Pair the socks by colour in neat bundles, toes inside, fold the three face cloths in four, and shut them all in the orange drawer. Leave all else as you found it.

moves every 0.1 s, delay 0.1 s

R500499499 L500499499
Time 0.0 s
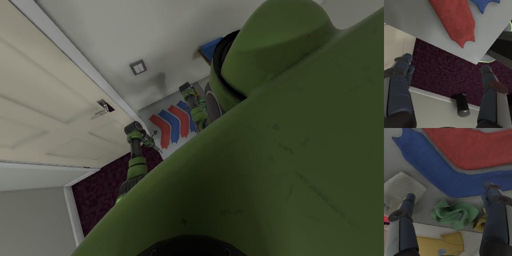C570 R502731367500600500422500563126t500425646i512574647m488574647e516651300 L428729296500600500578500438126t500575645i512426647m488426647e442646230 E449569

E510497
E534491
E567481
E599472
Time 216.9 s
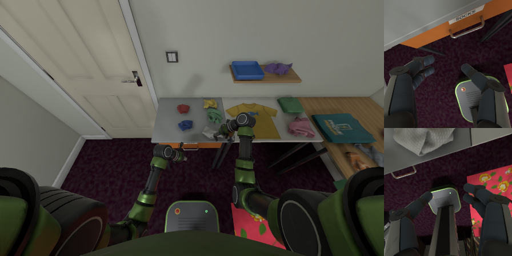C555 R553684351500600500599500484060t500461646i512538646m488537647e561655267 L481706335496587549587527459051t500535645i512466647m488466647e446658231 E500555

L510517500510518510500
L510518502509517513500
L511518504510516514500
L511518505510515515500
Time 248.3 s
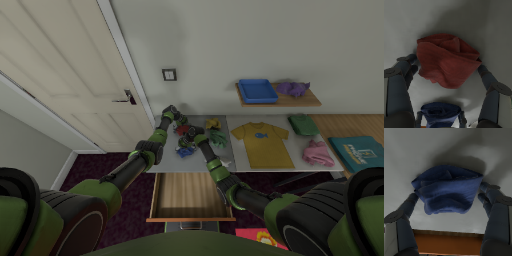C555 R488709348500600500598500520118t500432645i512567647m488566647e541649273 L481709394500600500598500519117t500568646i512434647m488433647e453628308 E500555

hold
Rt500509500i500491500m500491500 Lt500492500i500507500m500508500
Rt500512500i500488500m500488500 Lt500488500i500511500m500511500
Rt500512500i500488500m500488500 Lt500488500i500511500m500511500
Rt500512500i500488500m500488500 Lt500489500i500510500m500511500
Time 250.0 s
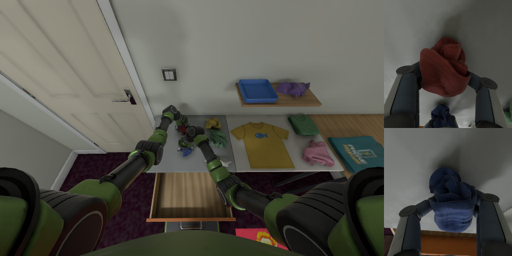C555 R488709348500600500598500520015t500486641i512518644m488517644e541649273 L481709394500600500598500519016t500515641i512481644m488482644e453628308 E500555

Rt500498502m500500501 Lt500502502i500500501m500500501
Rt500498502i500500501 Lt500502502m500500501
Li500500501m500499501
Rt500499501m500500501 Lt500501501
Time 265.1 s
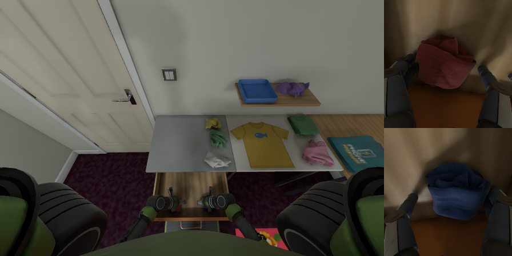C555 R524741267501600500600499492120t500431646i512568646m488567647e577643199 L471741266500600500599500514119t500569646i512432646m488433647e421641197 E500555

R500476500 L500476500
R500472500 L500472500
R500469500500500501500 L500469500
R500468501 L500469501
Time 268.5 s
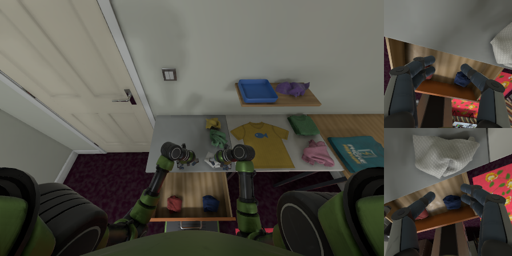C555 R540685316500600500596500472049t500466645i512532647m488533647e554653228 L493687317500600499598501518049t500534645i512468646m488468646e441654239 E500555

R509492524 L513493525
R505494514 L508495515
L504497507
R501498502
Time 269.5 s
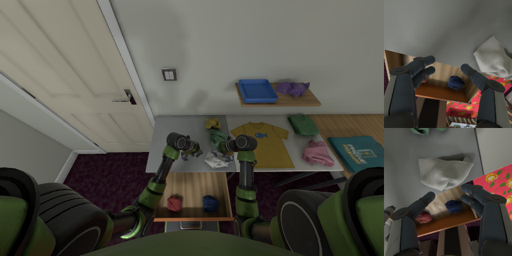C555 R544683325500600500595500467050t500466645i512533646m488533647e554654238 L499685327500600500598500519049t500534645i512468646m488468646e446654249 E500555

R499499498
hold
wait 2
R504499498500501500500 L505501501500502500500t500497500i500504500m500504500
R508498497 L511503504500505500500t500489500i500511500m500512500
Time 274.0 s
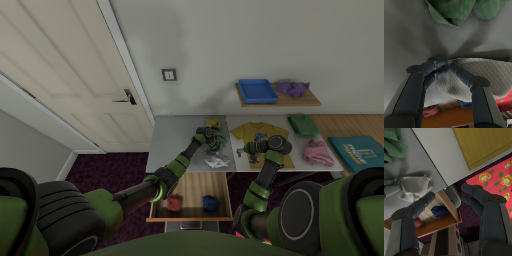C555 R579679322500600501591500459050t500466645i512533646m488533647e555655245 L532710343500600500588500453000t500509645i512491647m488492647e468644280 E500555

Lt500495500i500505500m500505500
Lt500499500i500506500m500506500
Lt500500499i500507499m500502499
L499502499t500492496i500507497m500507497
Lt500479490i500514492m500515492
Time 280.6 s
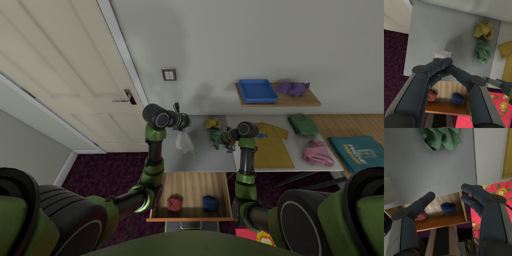C555 R546675335500600500599500483050t500466645i512533646m488533647e555654253 L486632346499591542600497509000t500502643i512500645m488499645e453650271 E500555

hold
hold
hold
hold
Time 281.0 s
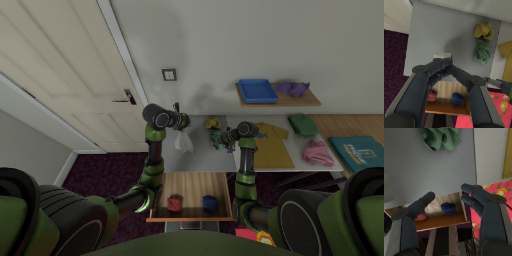C555 R546675335500600500599500483050t500466645i512533646m488533647e555654254 L486632346499591542600497509000t500502643i512500645m488499645e453650271 E500555

hold
hold
hold
hold
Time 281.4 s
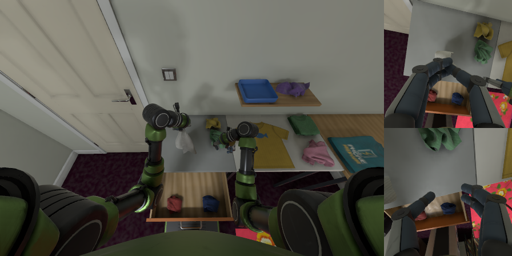C555 R546675335500600500599500483050t500466645i512533646m488533647e555654254 L486632346499591542600497509000t500502643i512500645m488499645e453650271 E500555

hold
hold
hold
hold
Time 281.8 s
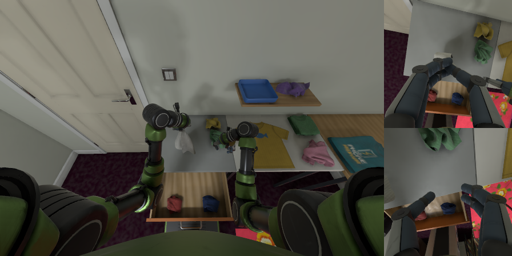C555 R546675335500600500599500483050t500466645i512533646m488533647e555654254 L486632346499591542600497509000t500502643i512500645m488499645e453650271 E500555

hold
hold
hold
hold
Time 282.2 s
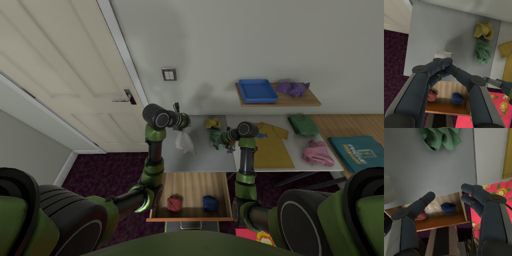C555 R546675335500600500599500483050t500466645i512533646m488533647e555654254 L486632346499591542600497509000t500502643i512500645m488499645e453650271 E500555

hold
hold
hold
hold
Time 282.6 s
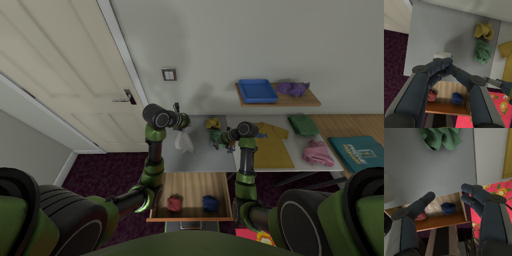C555 R546675335500600500599500483050t500466645i512533646m488533647e555654254 L486632346499591542600497509000t500502643i512500645m488499645e453650271 E500555

hold
hold
hold
hold
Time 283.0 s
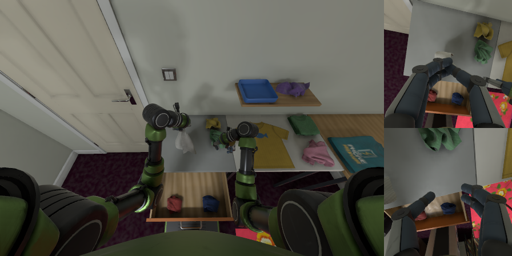C555 R546675335500600500599500483050t500466645i512533646m488533647e555654254 L486632346499591542600497509000t500502643i512500645m488499645e453650271 E500555

hold
hold
hold
hold
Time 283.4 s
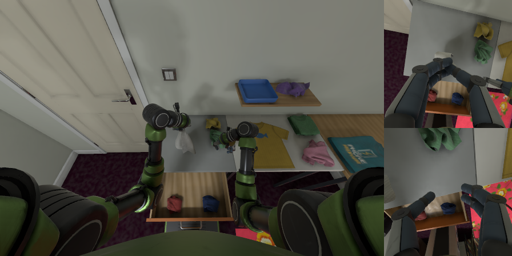C555 R546675335500600500599500483050t500466645i512533646m488533647e555654254 L486632346499591542600497509000t500502643i512500645m488499645e453650271 E500555

hold
hold
hold
hold
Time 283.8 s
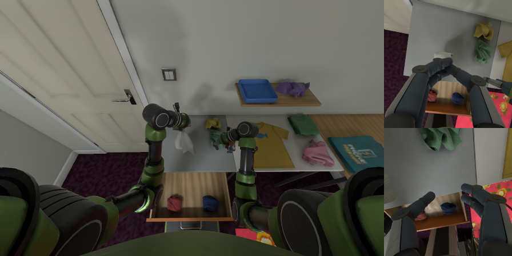C555 R546675335500600500599500483050t500466645i512533646m488533647e555654254 L486632346499591542600497509000t500502643i512500645m488499645e453650271 E500555

hold
hold
hold
hold
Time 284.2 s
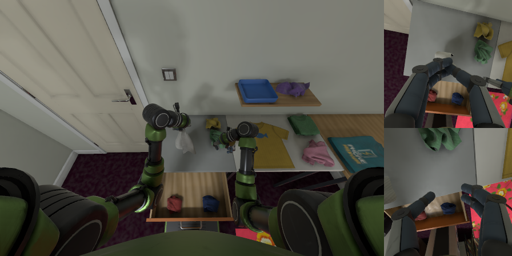C555 R546675335500600500599500483050t500466645i512533646m488533647e555654254 L486632346499591542600497509000t500502643i512500645m488499645e453650271 E500555

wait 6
R497499496502499500500t500501500i500499500m500499500
R494499492505498501500t500508499i500494499m500494499
R490499488509496501500t500503500i500497500m500497500
R488499484513494501500t500509498i500493499m500493499
R485500481516493502500t500498501i500500501m500501501
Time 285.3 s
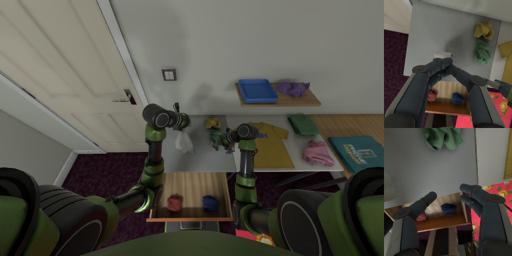C555 R544675333500600506599501486042t500471645i512530646m488529646e554654247 L486632346499591542600497509000t500502643i512500645m488499645e453650271 E500555

R484500479518493502500
R483500479519493502500
R482499479519492502500i500501500m500501500
R481500480519492502500
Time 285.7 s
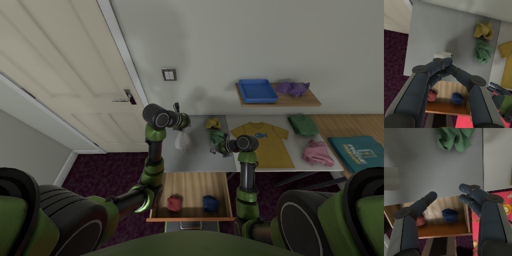C555 R539675327496597525600505495043t500469646i512529647m488530647e553653230 L486632346499591542600497509000t500502643i512500645m488499645e453650271 E500555

R481500482519492502500
R480501484519492501500
R478501487519492500500
R477502490519492499500
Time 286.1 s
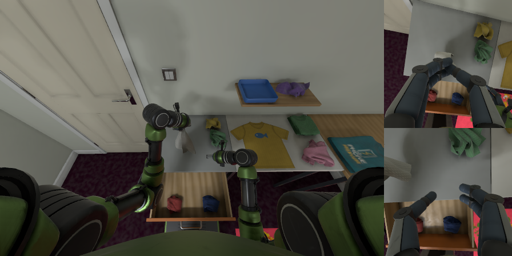C555 R532675322492589544600507505044t500469646i512530647m488530647e555650214 L486632346499591542600497509000t500502643i512500645m488499645e453650271 E500555

R476503492518492499500
R476503493518492499500
R476503493518492499500
R476503493519492499500
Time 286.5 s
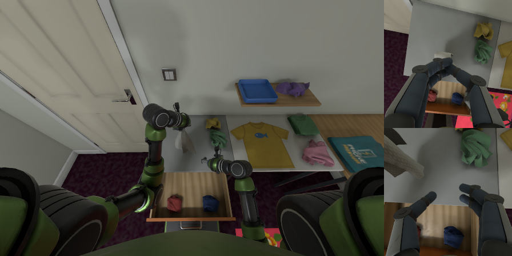C555 R526676321489580559599504514044t500469646i512530647m488530647e558646206 L486632346499591542600497509000t500502643i512500645m488499645e453650271 E500555

R476503493519491498500
R476503493519491498500
R476503493519491498500
R477503493518492499500
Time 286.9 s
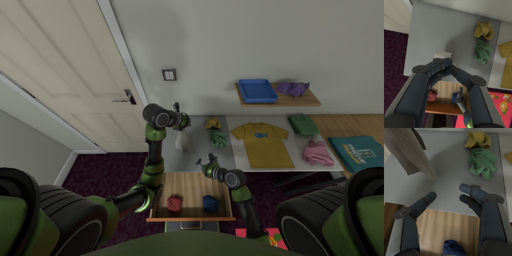C555 R517677319483565574597497525044t500469646i512530647m488530647e569642199 L486632347499591542600497509000t500502643i512500645m488499645e453650272 E500555

R479503494517493499500
R483503495514494499500
R486502496510495499500
R491501497
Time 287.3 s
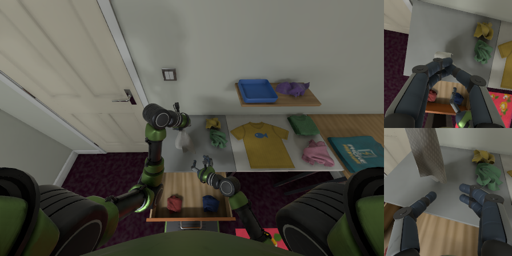C555 R510677318478551583595490531044t500469646i512530647m488530647e576640199 L486632347499591542600497509000t500502643i512500645m488499645e453650272 E500555

hold
hold
hold
hold
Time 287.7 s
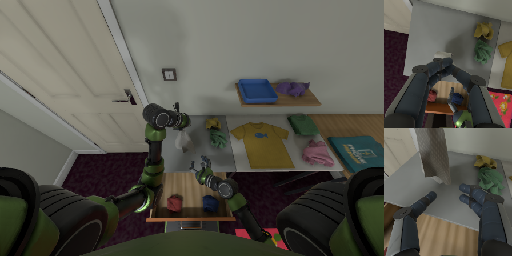C555 R508678317476548584594489533044t500469646i512530647m488530647e577640200 L486632346499591542600497509000t500502643i512500645m488499645e453650271 E500555

R498499499500501501500 L499499499500498499500
R496499500500502501500 L499498499501495499500
R494499500500504501500 L500498499501490498500
R492499501499506502500 L500497499501485497500
R491498501499508502500 L500497499501482496500
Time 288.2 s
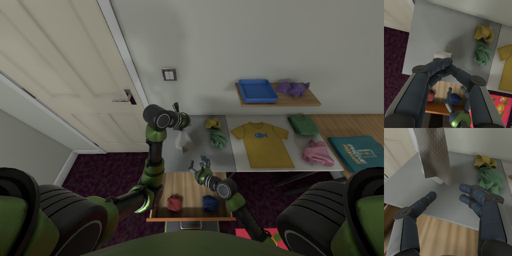C555 R507678318478548585595490530044t500469646i512530647m488530647e578640201 L486632347498591542599495516000t500502643i512500645m488499645e453650271 E500555

R489498501499509503500 L500497499501480496500
R489498500499509503500 L500497499501479496500
R488497500498508503500 L499497499502479496500
R488498500498508503500 L499497499502479495500
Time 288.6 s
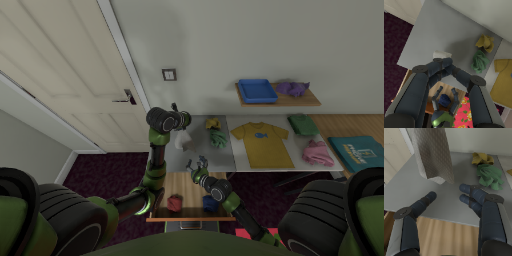C555 R504677318486549586598494520044t500469646i512530647m488530647e585642208 L486631347492590542591490540000t500502643i512500645m488499645e454651269 E500555

R488497500498509503500 L499497499502479496500
R488498500499509503500 L500497500502479496500
R488498500499509503500 L500497500502479496500
R489498501499508503500 L500497500501480496500
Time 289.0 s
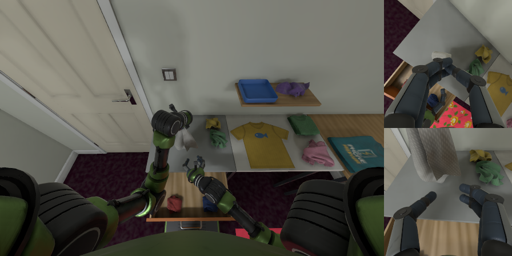C555 R500677319493551586599497510044t500469646i512530647m488530647e587644216 L485630347486590541578485560000t500502643i512500645m488500645e456651267 E500555

R490497501499508503500 L499497499501481496500
R492498500499507502500 L499498499501485497500
R493498500499505502500 L499498499501489498500
hold
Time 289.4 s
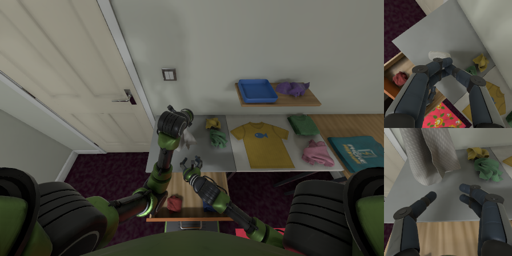C555 R498676319498552586600500502044t500469646i512530647m488530647e586646221 L485629347482591539566482573000t500502643i512500645m488500645e457650267 E500555

L500499499500497499500
hold
hold
hold
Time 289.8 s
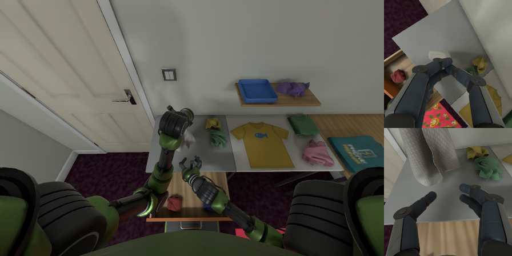C555 R497676319499552585600500501044t500469646i512530647m488530647e586646222 L485629347482591538564481575000t500502643i512500645m488500645e458650268 E500555

hold
hold
hold
hold
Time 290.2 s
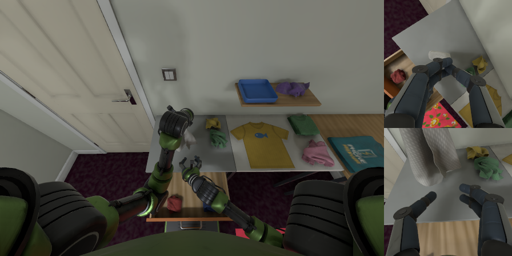C555 R497676319499552585600500501044t500469646i512530647m488530647e585646222 L485629347482591538563481575000t500502643i512500645m488500645e458650268 E500555

hold
hold
hold
hold
